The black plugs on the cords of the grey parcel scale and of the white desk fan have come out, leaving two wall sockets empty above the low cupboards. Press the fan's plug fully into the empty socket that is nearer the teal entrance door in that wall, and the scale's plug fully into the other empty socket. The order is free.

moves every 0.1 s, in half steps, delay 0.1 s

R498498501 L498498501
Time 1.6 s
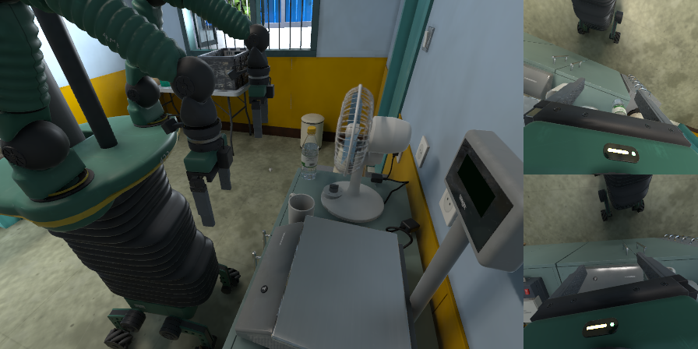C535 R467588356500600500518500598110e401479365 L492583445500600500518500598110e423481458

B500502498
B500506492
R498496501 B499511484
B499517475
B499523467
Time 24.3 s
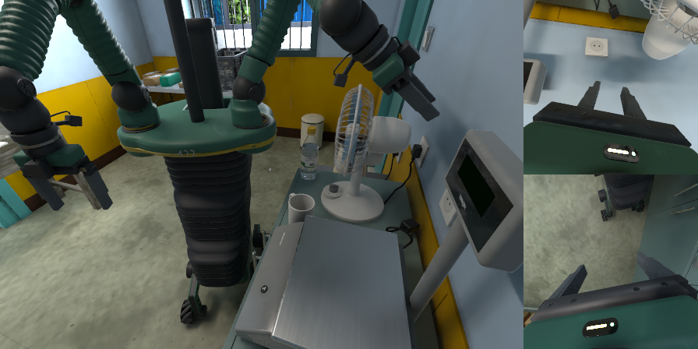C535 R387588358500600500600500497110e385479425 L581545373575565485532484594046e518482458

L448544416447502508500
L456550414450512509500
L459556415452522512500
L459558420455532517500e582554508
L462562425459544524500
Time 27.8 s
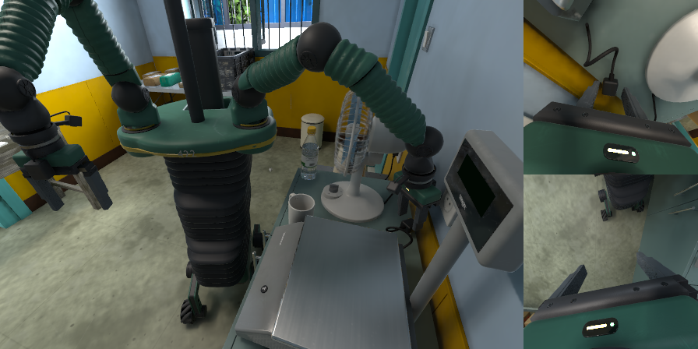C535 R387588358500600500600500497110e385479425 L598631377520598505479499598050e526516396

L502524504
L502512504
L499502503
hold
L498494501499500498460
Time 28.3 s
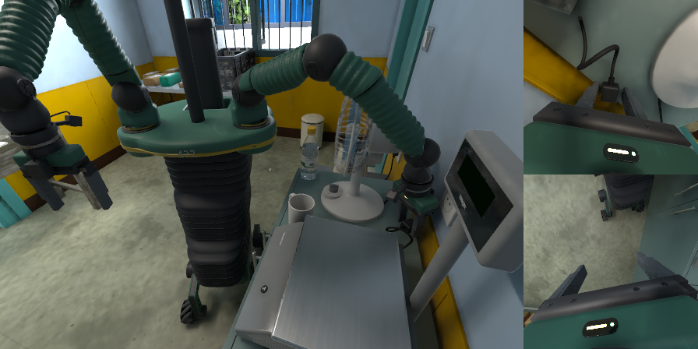C535 R387588358500600500600500497110e385479425 L599638377520598505479500598050e529521396

L499496503499500498460
L497496504500500500460
L496496502500500500490
L498496501500500500490
L498496501500500500490
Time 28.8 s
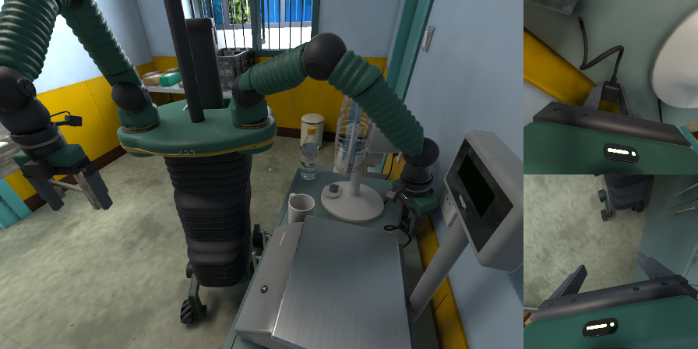C535 R387588358500600500600500497110e385479425 L599637377521598504479500598035e528520396

hold
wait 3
L491474491498504492500
L482452475496510484500
L476436456494518472500
L474432439491522462500
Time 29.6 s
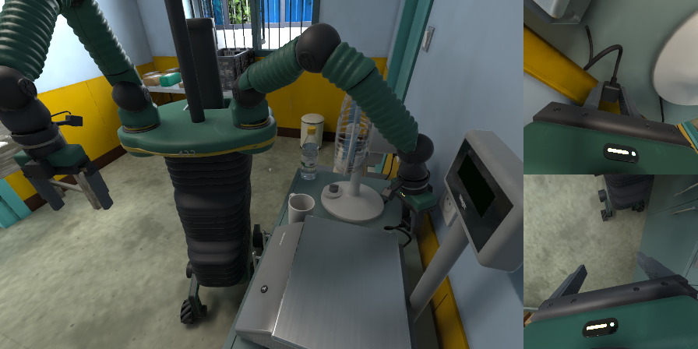C535 R387588358500600500600500497110e385479425 L598632374529596501484503599035e524516395

L475428427486526448500
L475424423484530441500
L475420427483530434500
L475414436482530433500
L478408455486528432500
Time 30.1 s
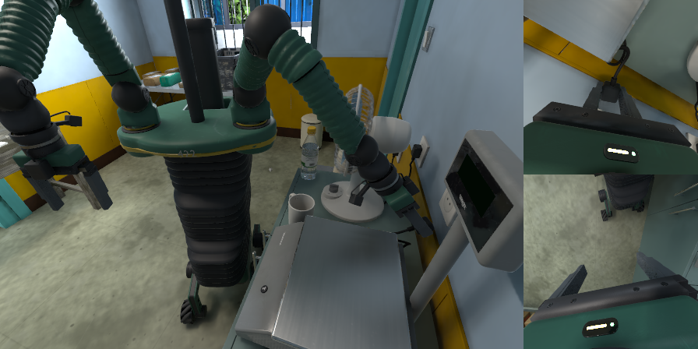C535 R387588358500600500600500497110e385479425 L591613355568570478515516598035e498507389

L483406477495522435500
L497428511498512437500
L508454536496502438500e426612456
L510474544494498442500
L510480540492496447500
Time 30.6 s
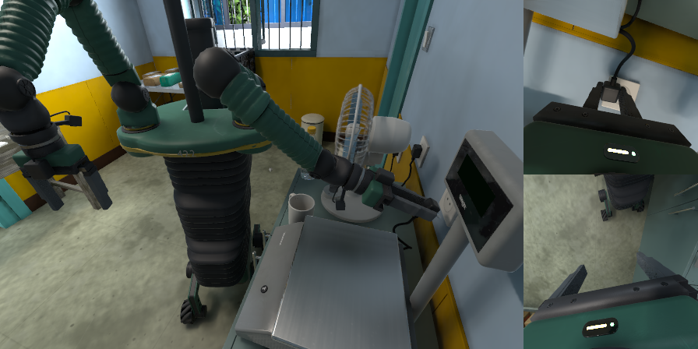C535 R386588358500600500600500497110e385479425 L590597355591525465534505594035e473522380

L511486533493496456500
L511490526493498465500
L506494515496500480500
L502496508498500492500
hold
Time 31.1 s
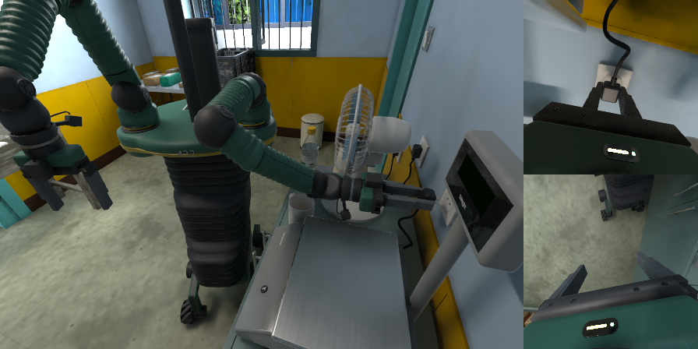C535 R387588358500600500600500497110e385479425 L592595361594495466534500594035e468548375

hold
hold
L508494502497500490500
L519494501494500480500
L518496499494500485500
L512496501
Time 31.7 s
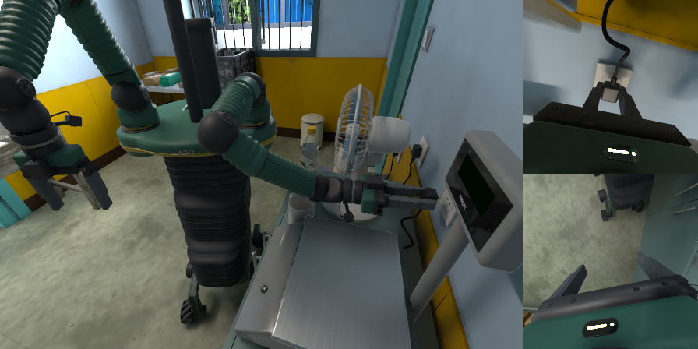C535 R386588358500600500600500497110e385479425 L593595361594490467533500594035e470554375

L506494499499502498500
L509494500498502496500
L511496499497500495500
L511498499
L507498501499500498500
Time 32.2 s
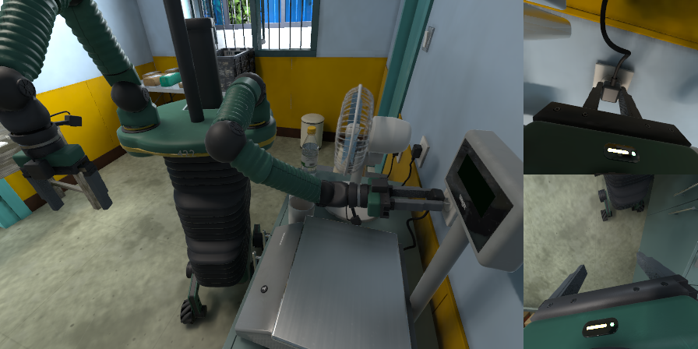C535 R386588358500600500600500497110e385479425 L597595360593484466534500594035e474557374

hold
L504498500500500500500
hold
hold
L514498497
L522496495
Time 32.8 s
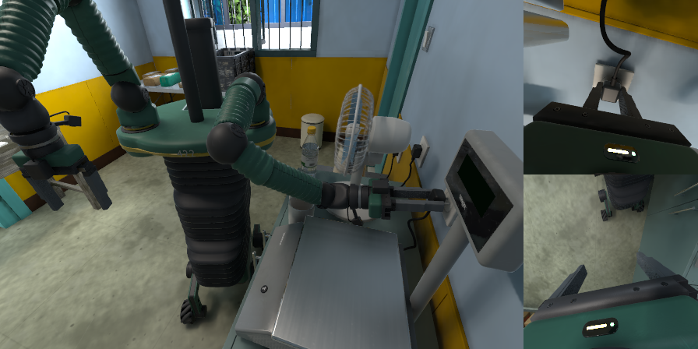C535 R386588358500600500600500497110e385479425 L598595360593482467534500594035e474558374

L528496492
L526496493
L530496493
L534496491
L534496491
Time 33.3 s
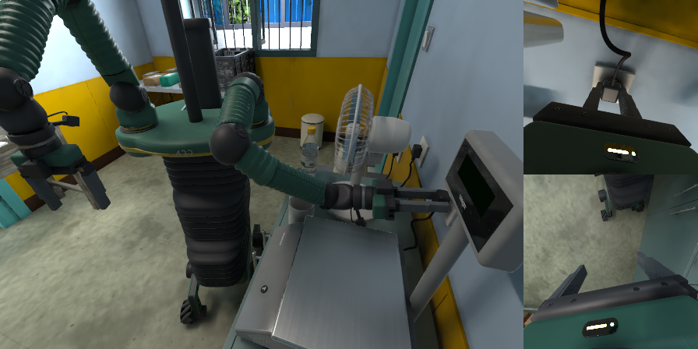C535 R385588359501600500600499497110e385479425 L600595359593482467534500594035e477559374

hold
L526496493
hold
hold
L516496496
L507496501
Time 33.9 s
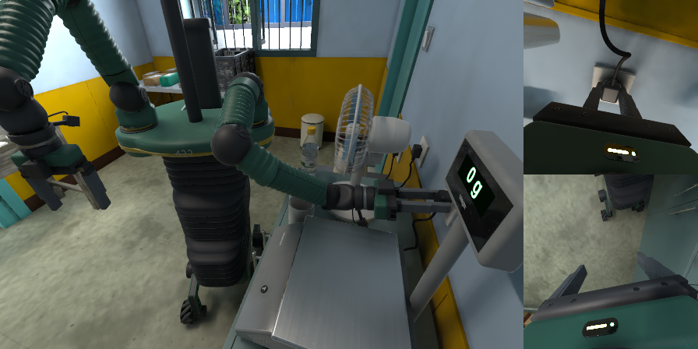C535 R385588359501600500600499497110e385479425 L600595359592482467534500594035e478560374

L499496503
L496496505
L496496505
hold
hold
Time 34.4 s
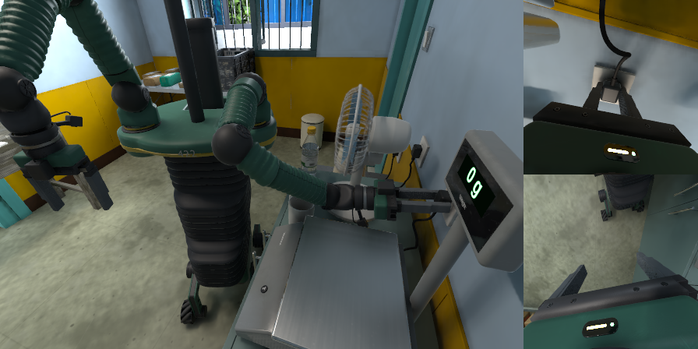C535 R387588358500600500600500497110e385479425 L600595359592482466534500594035e476559374

hold
Le514478497
L494496506500500500519e529466496
L496498505e532464496
L499496503e524476498
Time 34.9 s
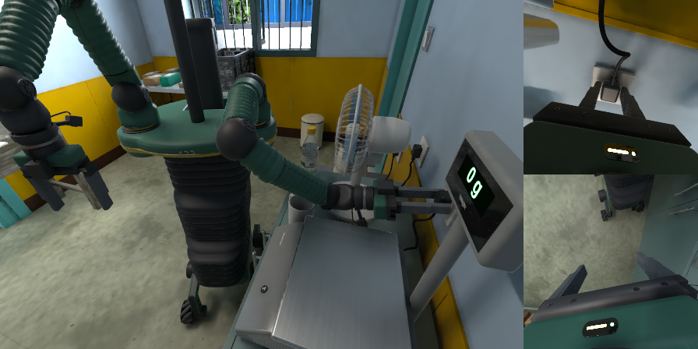C535 R387588358500600500600500497110e385479425 L600595359592482466534500594050e479555374

L502498499501500502500e515484499
L500496500e504494500
L490490503
L479478507503498501500
L473464510511494499500
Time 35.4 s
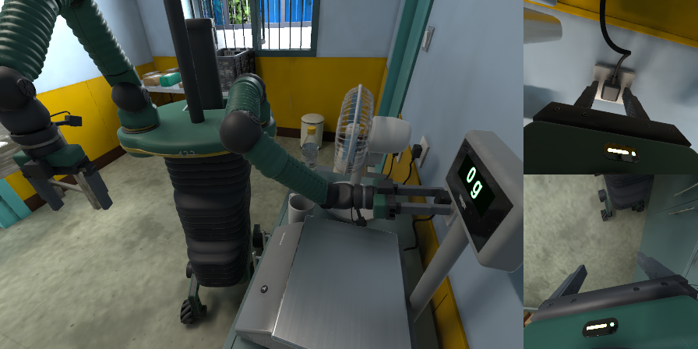C535 R387588358500600500600500497110e385479425 L600595359593482466534499594054e482551373

L475448504521490498500
L476436497524488498500
L473426487519488501500
L462424484509488500500
L449428489499490498500
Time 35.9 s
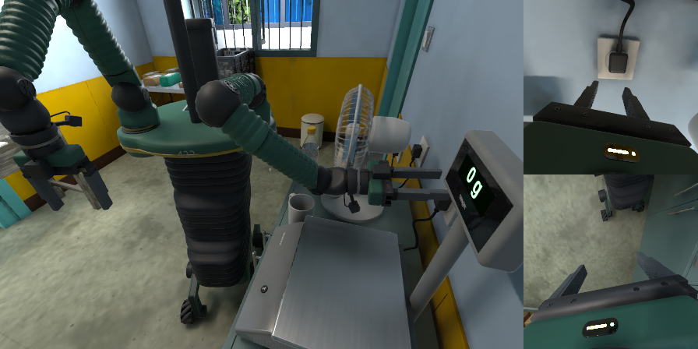C535 R387588358500600500600500497110e385479425 L592580358595488472526484595054e472536376

L439436496
L440444503496494497500
L446452504
L454458502497496495500
L469470501498496496500
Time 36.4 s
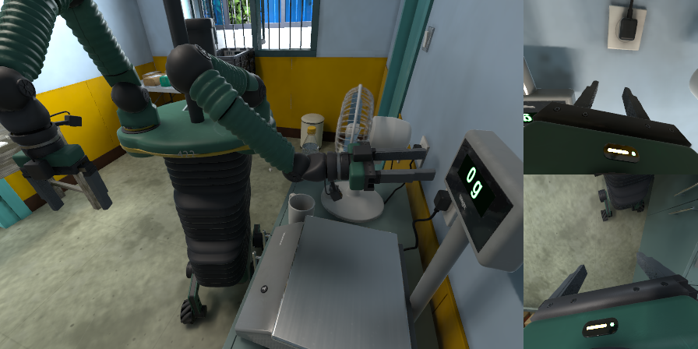C535 R386588358500600500600500497110e385479425 L578566357596486477521485597054e459521384

hold
hold
hold
hold
hold
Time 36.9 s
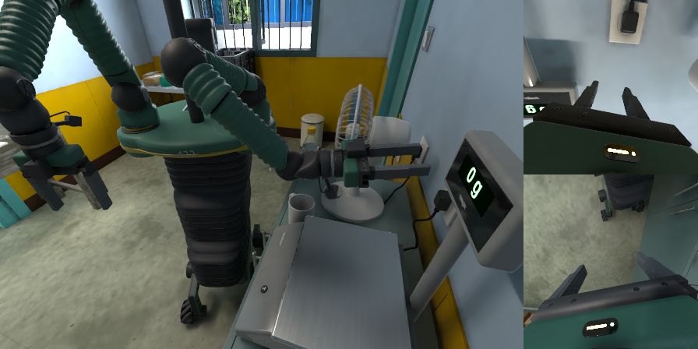C535 R386588358500600500600500497110e385479425 L575563357597485479519485597054e456518386

hold
hold
hold
hold
hold
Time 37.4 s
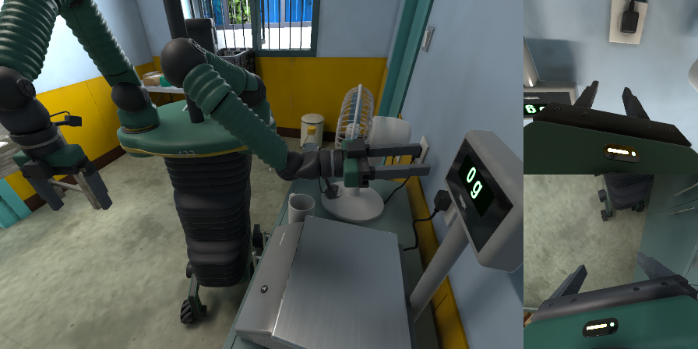C535 R386588358500600500600500497110e385479425 L575563357597485479519485597054e456518386

hold
hold
hold
hold
hold
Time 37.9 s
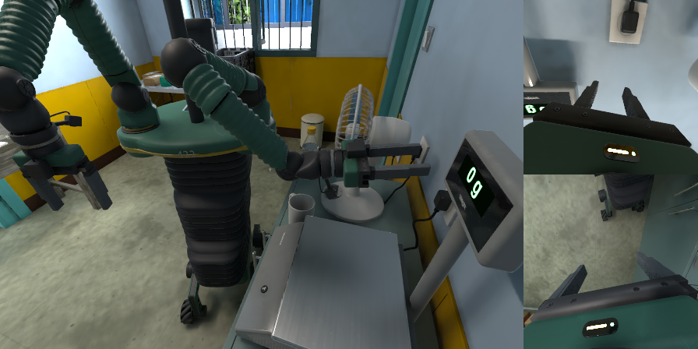C535 R386588358500600500600500497110e385479425 L575563357597485479519485597054e456518386

done
